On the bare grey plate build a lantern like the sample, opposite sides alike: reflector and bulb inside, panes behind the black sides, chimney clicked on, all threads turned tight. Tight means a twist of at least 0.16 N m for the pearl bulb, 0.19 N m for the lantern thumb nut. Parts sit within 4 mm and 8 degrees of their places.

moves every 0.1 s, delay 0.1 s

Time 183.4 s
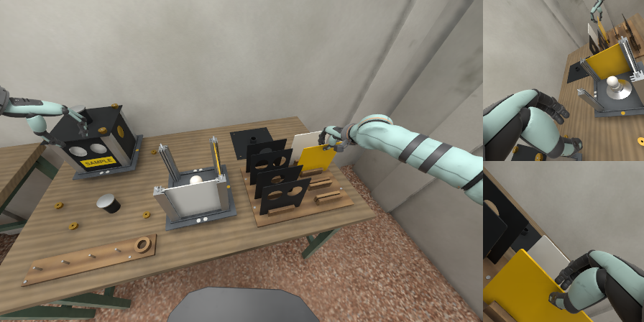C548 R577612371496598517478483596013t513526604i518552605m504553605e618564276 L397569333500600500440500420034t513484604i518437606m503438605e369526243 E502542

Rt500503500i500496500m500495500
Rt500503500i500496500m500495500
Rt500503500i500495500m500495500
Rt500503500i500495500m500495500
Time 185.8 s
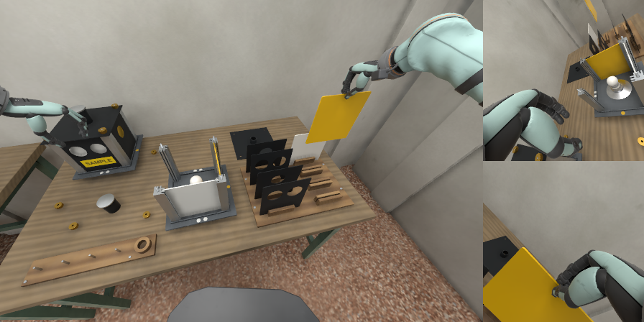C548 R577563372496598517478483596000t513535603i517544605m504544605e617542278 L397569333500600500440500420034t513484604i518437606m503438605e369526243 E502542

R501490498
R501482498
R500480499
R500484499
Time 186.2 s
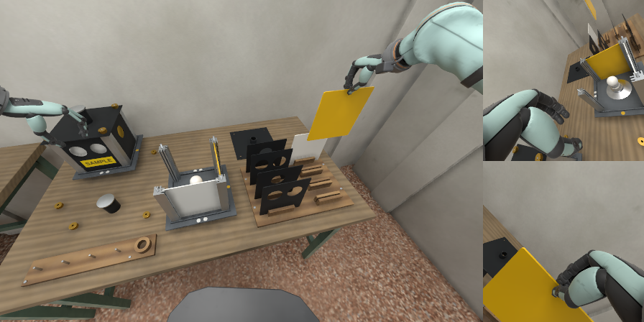C548 R577558371496598517478482596000t513535603i517544605m504544605e617540278 L397569333500600500440500420034t513484604i518437606m503438605e369526243 E502542

R500490498
Rt506536474
hold
hold
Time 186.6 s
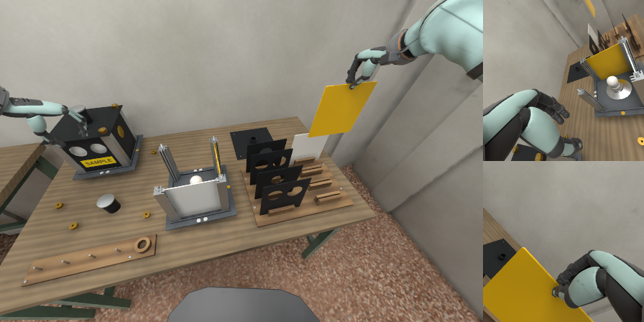C548 R577555371496598517478483596000t513535603i517544605m504544605e616539279 L397569333500600500440500420034t513484604i518437606m503438605e369526243 E502542

hold
B500501501
B496506510
B490516527
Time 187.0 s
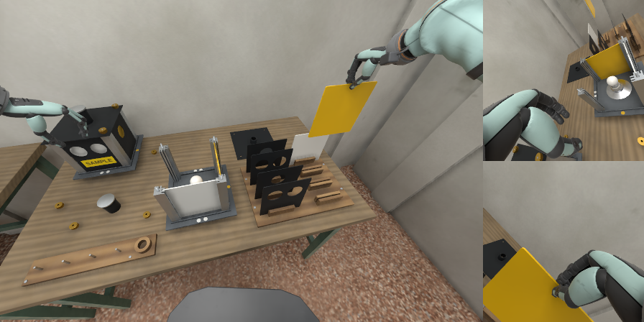C548 R577555371496598517478483596000t513535603i517544605m504544605e616539279 L397569332500600500440500420034t513484604i518437606m503438605e369526244 E502542

R496496497 B484526544
B479533554
B477536558
B479534555
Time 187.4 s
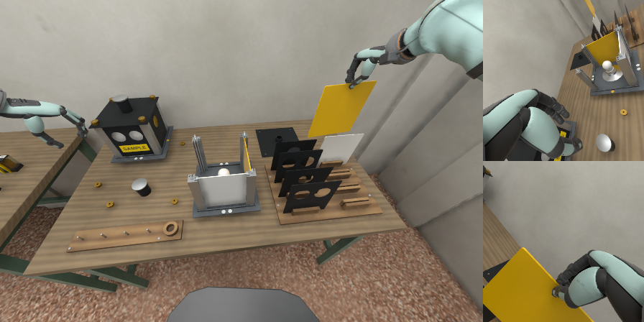C548 R576555371495598517478483596000t513535603i517544605m504544605e614538278 L396569332499600500440499420034t513484604i518437606m503438605e367526241 E502542

B483527545
B489517529
hold
hold
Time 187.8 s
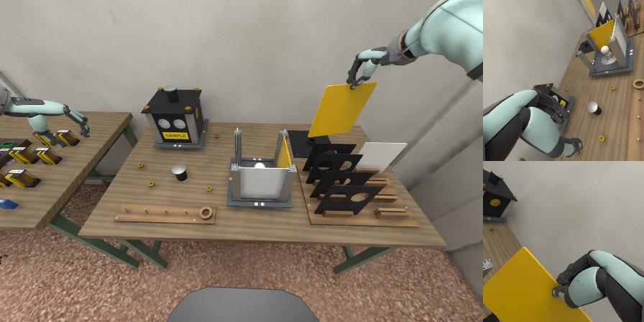C547 R578554372497598517478482596000t513535603i517544605m504544605e619539280 L398570333501600500440501420034t513484604i518437606m503438605e372527245 E502542

hold
hold
hold
hold
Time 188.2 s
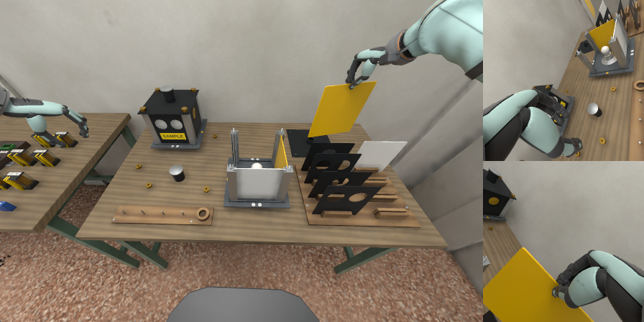C548 R577556371495598517478483596000t513535603i517544605m504544605e615539278 L396569332499600500440499420034t513484604i518437606m503438605e368526243 E502542

hold
hold
hold
R499496499500499500500
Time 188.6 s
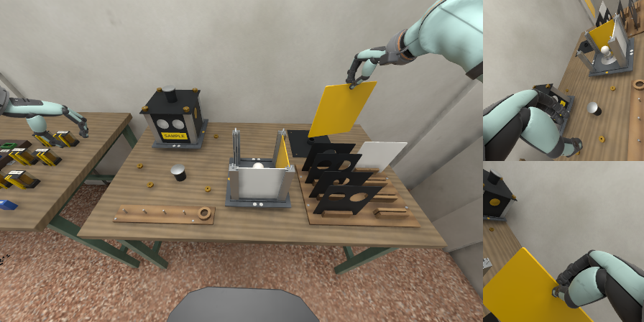C548 R577555372496598517478482596000t513535603i517544605m504544605e616539279 L397569333500600500440500420034t513484604i518437606m503438605e370526244 E502542

R494492497500497500500
R483489495500492500500
R471490494500487500500
R461494493501482500500
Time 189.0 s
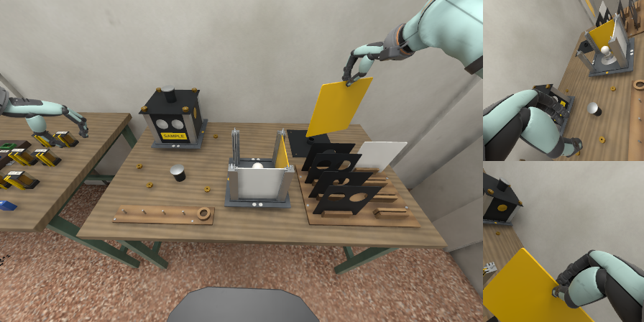C548 R571552371495598516470483594000t513535603i517544605m504544605e615538280 L397569332500600500440500420034t513484604i518437606m503438605e369526243 E502542

R453497493500478500500 L500499499
R449498492500476501500
R447498492500475501500
R447499491500475501500
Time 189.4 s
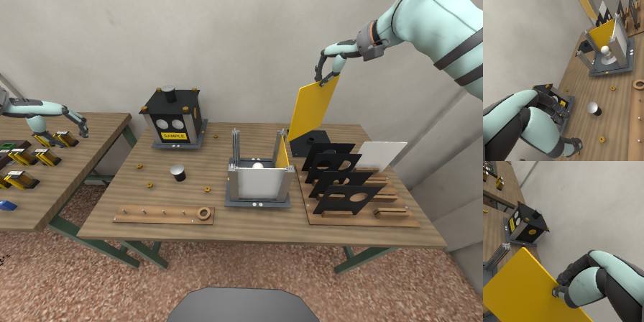C548 R553552368490598515444482581000t513535603i517544605m504544605e609540287 L397569333500600500440500420034t513484604i518437606m503438605e369526243 E502542

R447498491500475501500
R447498491500475500500
R447498491501475500500
R447498492501475501500t505536475i498472482
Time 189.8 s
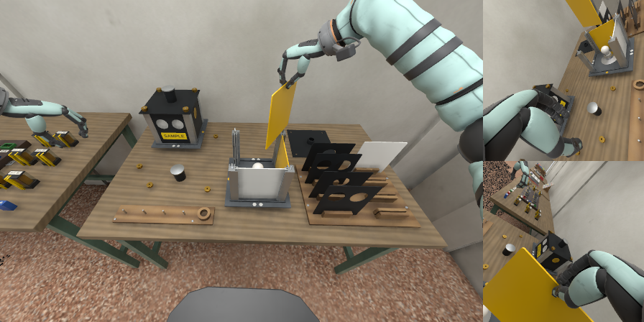C548 R529552365485598509418483555000t513535603i517544605m504544605e596542297 L397569332500600500440500420034t513484604i518437606m503438605e369526243 E502542

R448499492500476501500
R451500492500477500500
R455501492500479500500
R465505493500483501500
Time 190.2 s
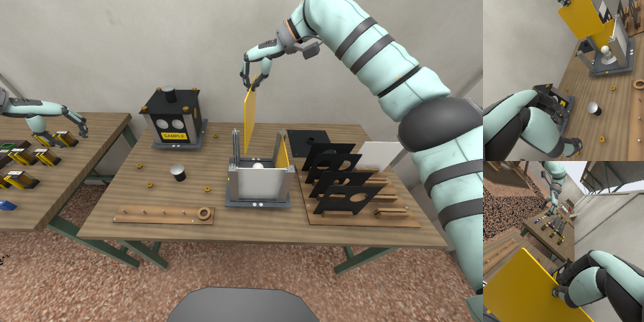C548 R504552362483598503403482517000t513535603i517544605m504544605e577542305 L397569332500600500440500420034t513484604i518437606m503438605e370526243 E502542

R477509494501488501500
R488509496501494500500
R496507498500498500500
R500503499
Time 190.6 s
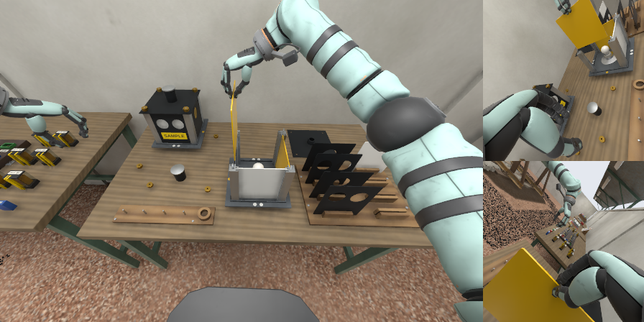C548 R494556360482598500402482502000t513535603i517543605m504544605e565543307 L397569332500600500440500420034t513484604i518437606m503438605e370526243 E502542

R502500499
R502499498501500500500
R501498498
R501498498
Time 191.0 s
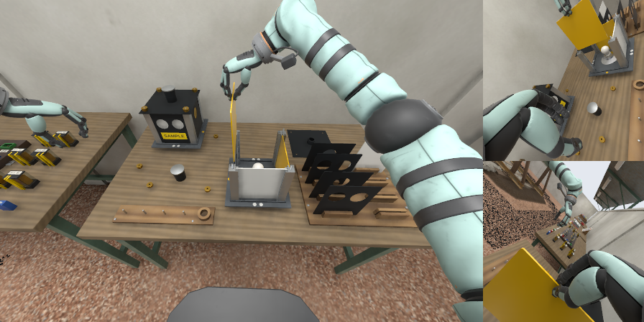C548 R494557360482598500402482501000t513535603i517543605m504544605e564544307 L397569332500600500440500420034t513484604i518437606m503438605e370526243 E502542

R501500498
R501502497
R500504497
R500506497
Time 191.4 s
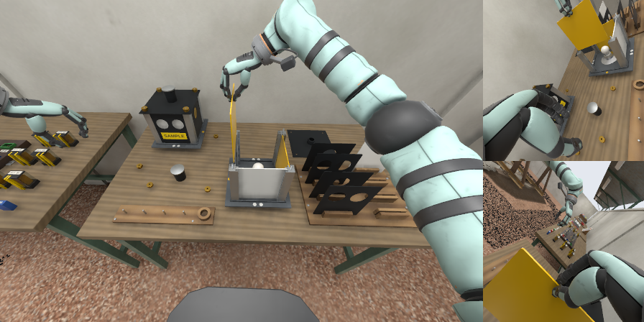C548 R494558360482598501402482501000t513535603i517543605m504544605e565545307 L397569332500600500440500420034t513484604i518437606m503438605e370526243 E502542

R500506497
R501505498
R501504499
R501503499
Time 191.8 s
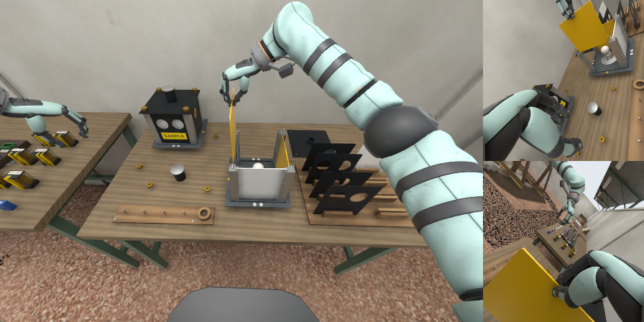C548 R493562360482598501402482501000t513535603i517544605m504544605e565547307 L397569332500600500440500420034t513484604i518437606m503438605e370526243 E502542

hold
hold
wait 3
R502498497
hold
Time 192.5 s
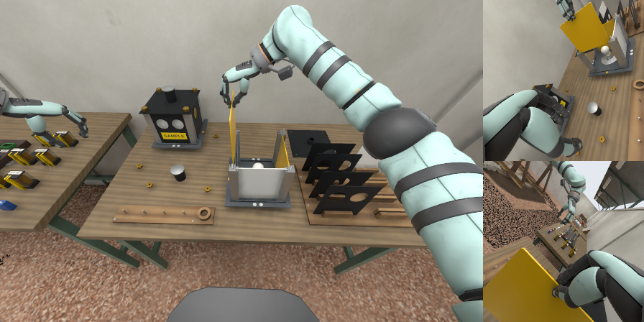C548 R493563360482598500402482501000t513535603i517544605m504544605e565548307 L397569332500600500440500420034t513484604i518437606m503438605e370526243 E502542

hold
hold
R501510498
R501523498
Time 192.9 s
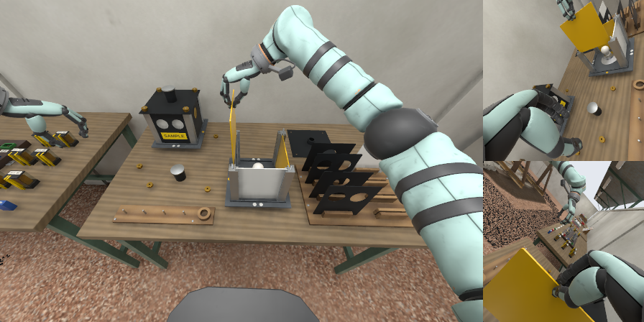C548 R493563359482598501402482501000t513535603i517544605m504544605e566548307 L397569332500600500440500420034t513484604i518437606m503438605e370526243 E502542

R502535499500500501500e504521499
R503544499e505526498
R503548499e502529497
R502547499e500529496
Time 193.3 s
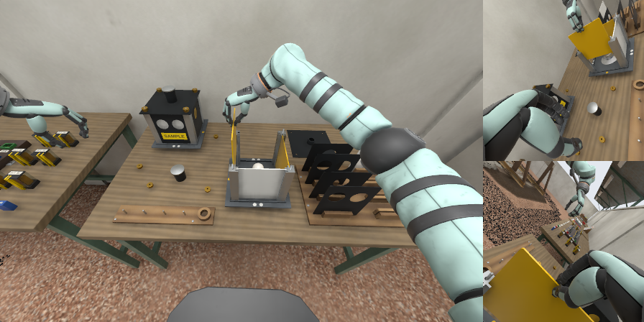C548 R494581360481598500402481501000t513535603i517543605m504544605e568557306 L397570332500600500440500420034t513484604i518437606m503438605e370526243 E502542

R501544499500500501500e498526496
R501541498
R502530498
R502518498500500500500
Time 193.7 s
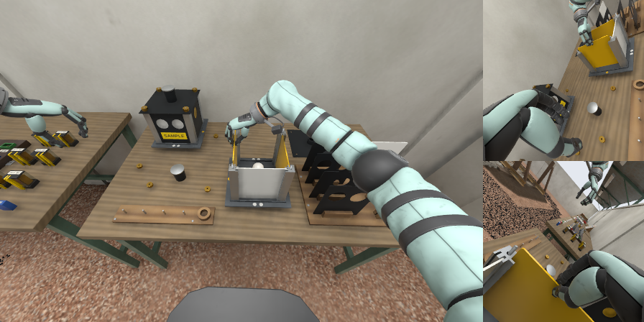C548 R494600360480598500402480501000t513535603i517544605m504544605e569569304 L397569332500600500440500420034t513484604i518437606m503438605e370526243 E502542

R501512498
R501508499
R501504499t505535476i497472481m501484490
hold
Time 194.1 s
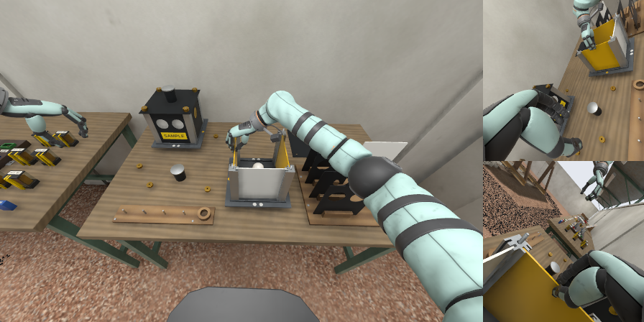C548 R494606360480598500402480501000t513535603i517544605m504544605e568573303 L397569332500600500440500420034t513484604i518437606m503438605e370526243 E502542

hold
Rt503528484i498478487m501488493
R502499498t501511496i499492497m501496498
Rt500499500i500501500m500501500
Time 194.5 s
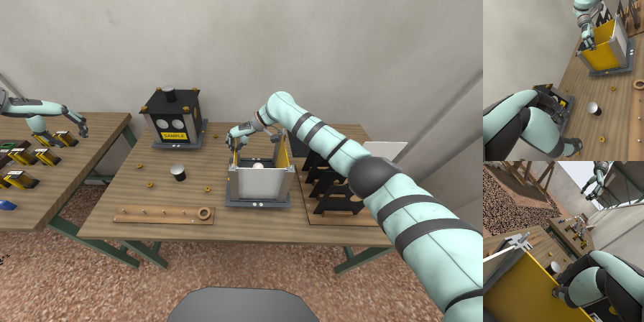C548 R494606360480598500402480501000t513535603i518544605m504544605e568573303 L397569332500600500440500420034t513484604i518437606m503438605e370526243 E502542

Rt500499500i500501500
R501497499t500499500i500502500m500502500
R501493499t500498500m500502500
R501483499t500495500i500506500m500506500
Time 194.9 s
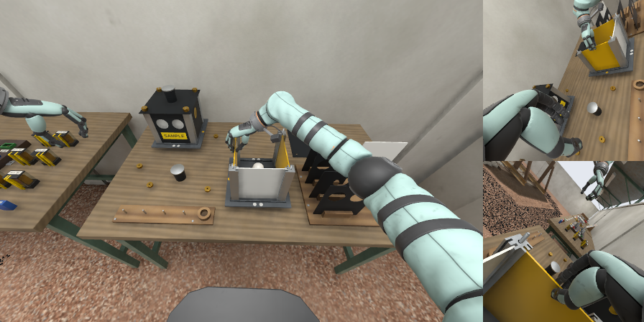C548 R494605360480598500402480501002t513532604i518546606m503547605e568573303 L397569332500600500440500420034t513484604i518437606m503438605e370526243 E502542

R503473498t500493500
R510468499500503500500t500495501
R520469500500506500500i500503500m500502500
R535479502500511500500t500498501i500502500m500502500
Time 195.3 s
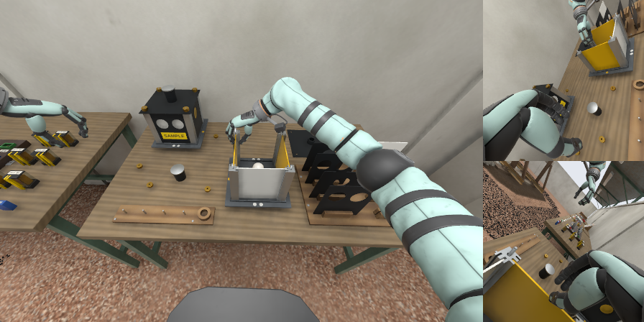C548 R496596360481598500402481503012t513527604i518551605m503552605e571569304 L397569332500600500440500420034t513484604i518437606m503438605e370526243 E502542

R548491504500515500500t500499500
R554499504500516500500
R555501504500516500500
R555501504500517500500e539498481
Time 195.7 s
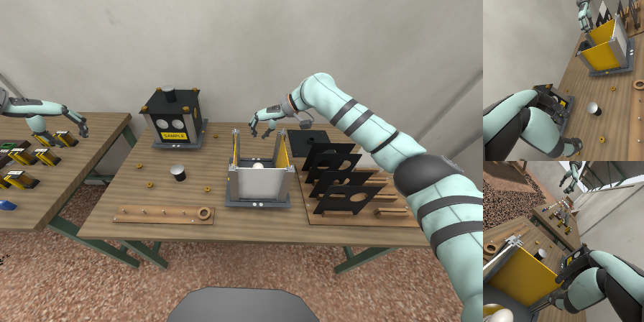C548 R517591362481598505405481526016t513525604i518553605m503553605e587568299 L397569332500600500440500420034t513484604i518437606m503438605e369526243 E502542

R555501504499518500500
R555501504499517500500
R555500505500517500500
R555501505500517499500
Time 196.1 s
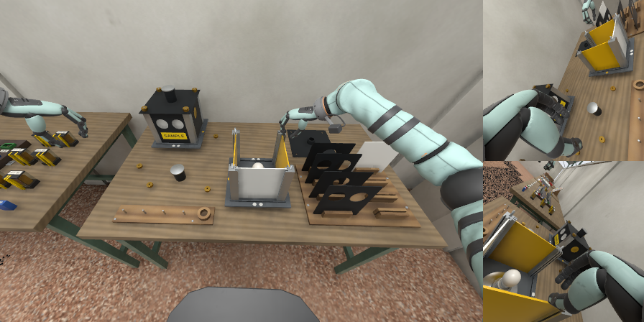C548 R538592364483598509414481547016t513525604i518553605m503554605e604567290 L397569332500600500440500420034t513484604i518437606m503438605e369526243 E502542

R555501504500517499500
R554501504500517500500
R554501505500517500500
R554501505500517499500
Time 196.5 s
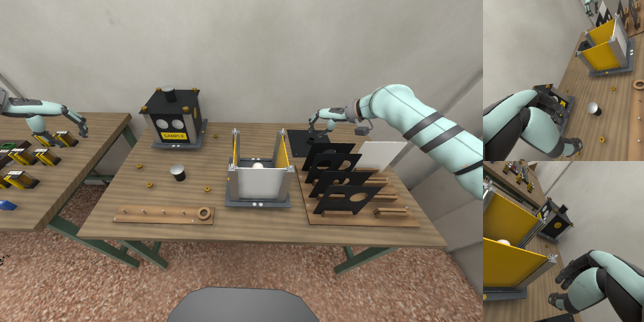C548 R565593367486598513431481570016t513525604i518553605m503554605e614566280 L397569332500600500440500420034t513484604i518437606m503438605e369526243 E502542

R554501505500518499500
R554500504500518499500
R554500504500517499500
R554501504500517500500
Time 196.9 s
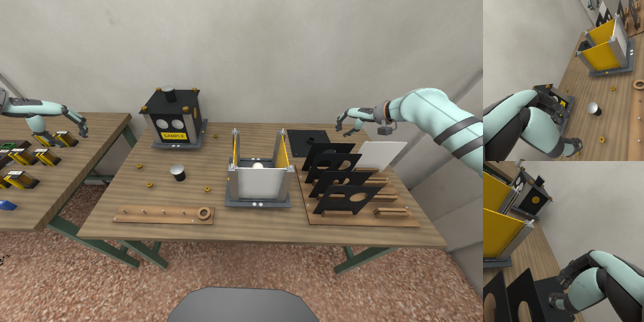C548 R589594369491598516452482586016t513525604i518553605m503554605e620563273 L397569332500600500440500420034t513484604i518437606m503438605e369526243 E502542

R554501505500517500500
R554501505500517499500
R554501505500518499500
R554501505500518499500
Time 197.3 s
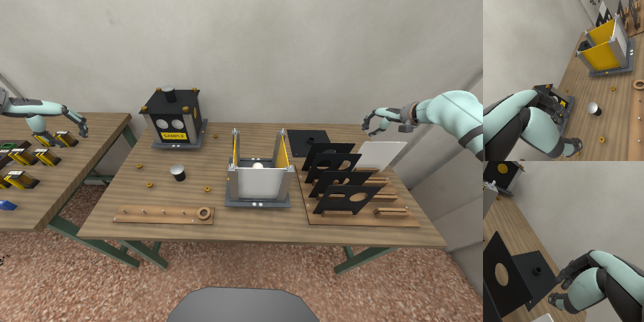C548 R613595372495598517476482595016t513525604i518553605m503554605e623562270 L397569332500600500440500420034t513484604i518437606m503438605e369526243 E502542

R552502505500517499500
R545510504500515499500
R535519503500512499500
R520522502500507499500
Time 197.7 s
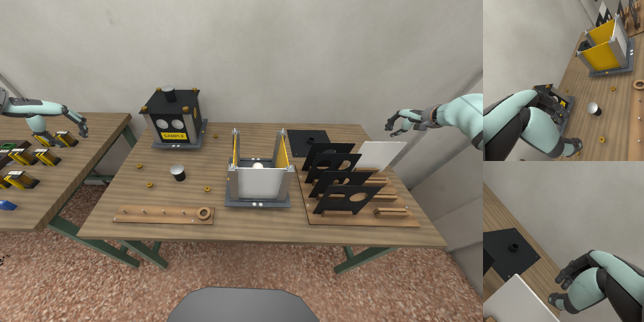C548 R635599374499598517499483598016t513525604i518553605m503554605e621562272 L397569333500600500440500420034t513484604i518437606m503438605e369526243 E502542

R508520500
R502511499
hold
R499499499
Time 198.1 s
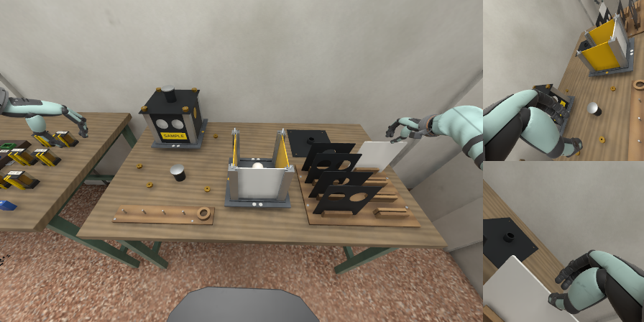C548 R639606374501599517503483598016t513525604i518553605m503554605e619565273 L397569332500600500440500420034t513484604i518437606m503438605e369526243 E502542

hold
R499500499
R499505500500501500500e498500502
R499510500e497502503
R499511500
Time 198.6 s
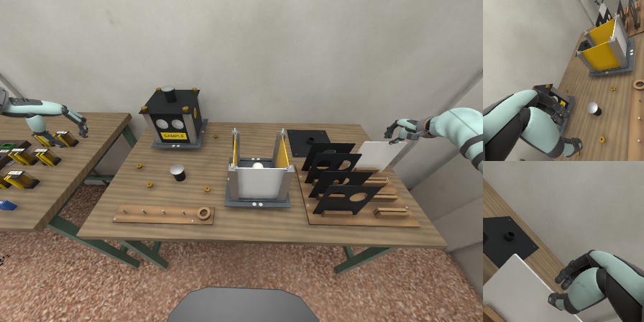C548 R639608375501599517504483598016t513525604i518553605m503554605e619565274 L397569332500600500440500420034t513484604i518437606m503438605e369526243 E502542

R499510499t500503500i500497500m500497500
R499506499t500505500i500494500m500495500
R499502499
Rt500504500i500494500m500495500
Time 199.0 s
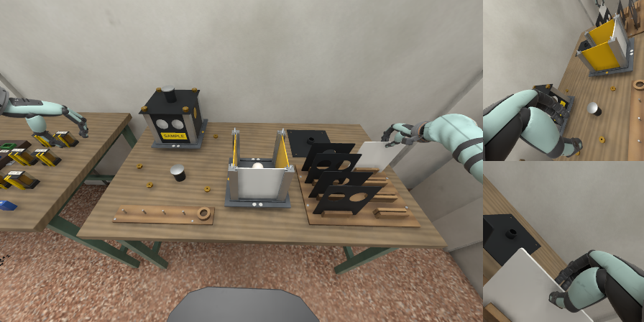C548 R638612375501599517504483598010t513528604i518550606m503550605e618567274 L397569332500600500440500420034t513484604i518437606m503438605e369526243 E502542

Rt500504500i500494500m500495500
Rt500504500i500494500m500495500
Rt500504500m500495500
Rt501507497i499493497m500498498
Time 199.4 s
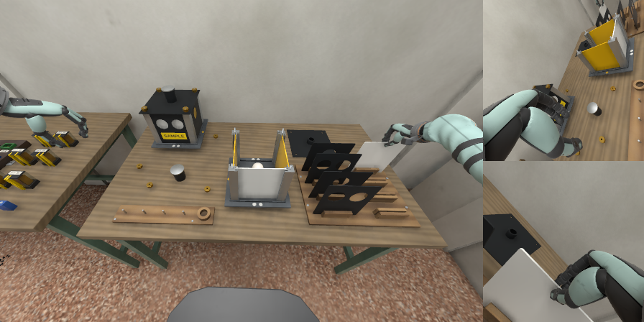C548 R638613375501599517504483598001t513531605i518545606m503545606e618568274 L397569332500600500440500420034t513484604i518437606m503438605e369526243 E502542

Rt503525488i498483491m501493495
Rt506538475i497474484m501488492
R500497499t507541470i497472481m501487492
R500487498t507540471
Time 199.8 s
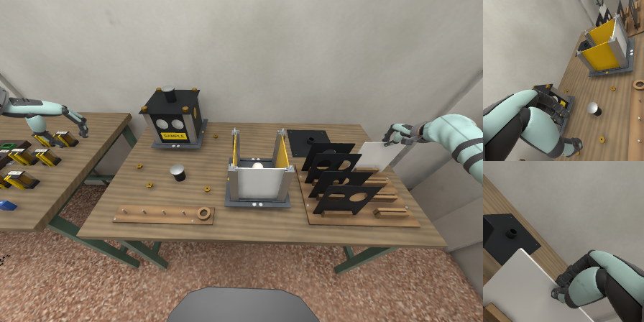C548 R638613375501599517504483598000t513534604i518542605m504544604e618568274 L397569332500600500440500420034t513484604i518437606m503438605e369526243 E502542

R500475498t507539472i497471481
R500463498m501486492
R499453499
R499450499
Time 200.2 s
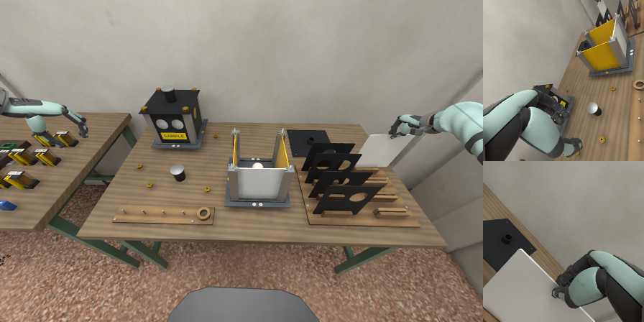C548 R638601375501599517504483598000t512534603i518542605m503544604e620563273 L397569332500600500440500420034t513484604i518437606m503438605e369526243 E502542

R499450499
R500451499
R500452499
R500453498
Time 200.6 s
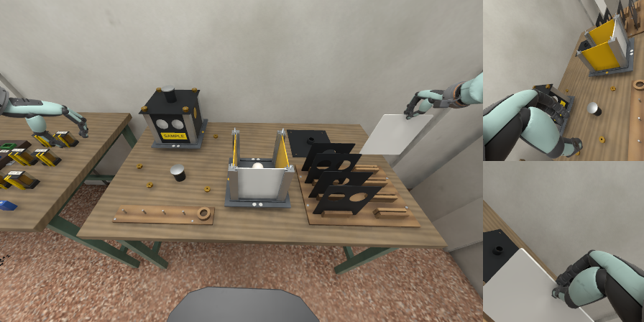C548 R638580375501599517504483598000t512534603i518542605m502544604e620554275 L397569332500600500440500420034t513484604i518437606m503438605e369526243 E502542

R500457498
R500466498
R499477499
R499488499
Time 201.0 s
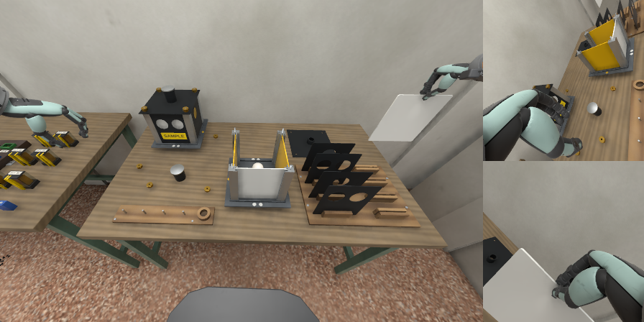C548 R639565375501599517504483598000t512534603i518542605m502544604e618546277 L397569332500600500440500420034t513484604i518437606m503438605e369526243 E502542

hold
hold
hold
hold
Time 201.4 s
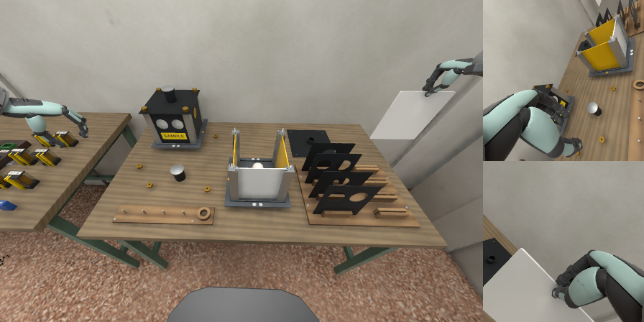C548 R638563375501599517504483598000t512534603i518542605m502544604e617545278 L397569332500600500440500420034t513484604i518437606m503438605e369526243 E502542

hold
R498498499
hold
hold
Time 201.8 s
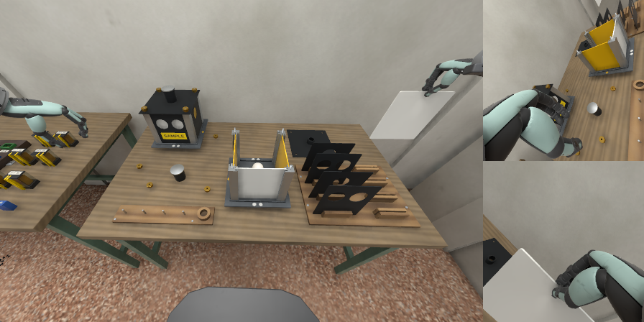C548 R638563375501599517504483598000t512534603i518542605m502544604e617545278 L397569332500600500440500420034t513484604i518437606m503438605e369526243 E502542

hold
R493497498
R484496499
R473493500e502498495
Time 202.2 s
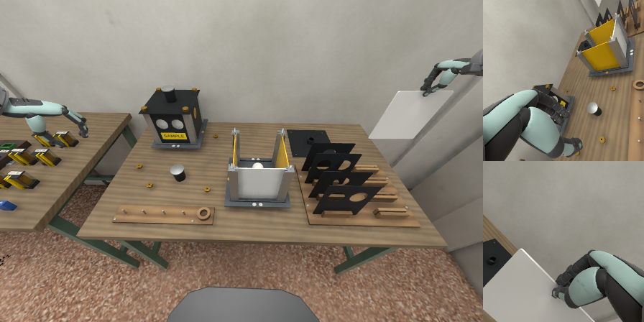C548 R636562375501599517504483598000t512534603i518542605m502544604e618545278 L397569332500600500440500420034t513484604i518437606m503438605e369526243 E502542

R462490501501500501500e502496496
R453488501e500496500
R449488501e497496504
R447487501e494495507
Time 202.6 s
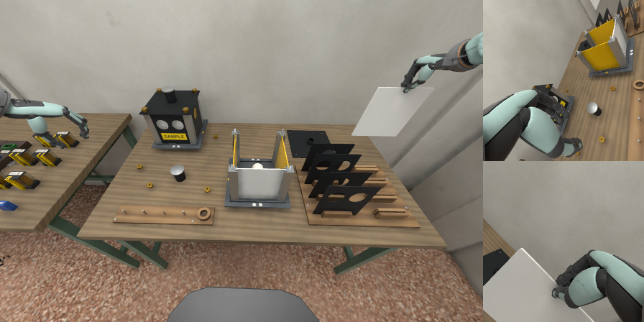C547 R619559376501598518504482598000t512534603i518542605m502544604e619544276 L397570333500600500440500420034t513484604i518437606m503438605e369526244 E502542

R447488501e491494511
R447487501501500500500
R447489501
R447490501
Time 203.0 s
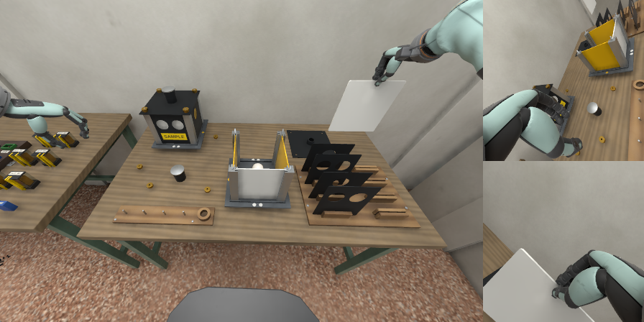C547 R598555377501598519504481598000t512534603i518542605m502544604e616542279 L397570333500600500440500420034t513484604i518437606m503438605e369527243 E502542

R447492502
R448494502i497470480
R447496501501499501500
R447496501
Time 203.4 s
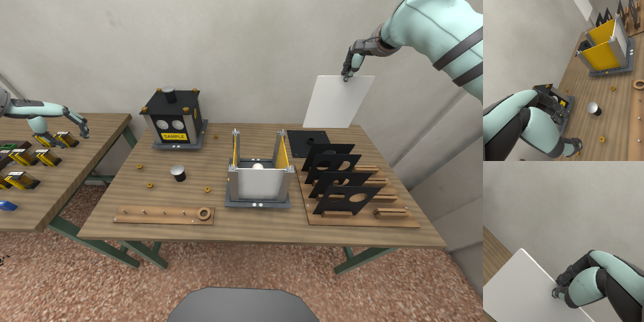C547 R572552379501598519504481598000t512534603i518542605m502544604e608540287 L397570333500600500440500420034t513484604i518437606m503438605e369527243 E502542

R447497501
R447498501
R447499501501500500500
R448498501
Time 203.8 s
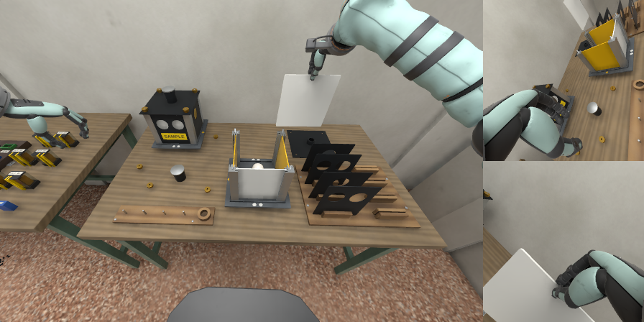C547 R548552380501598520504480598000t512534603i518542605m502544604e597538296 L397570333500600500440500420034t513484604i518437606m503438605e369526243 E502542

R449498501
R451500501
R456502501501500500500
R465505500
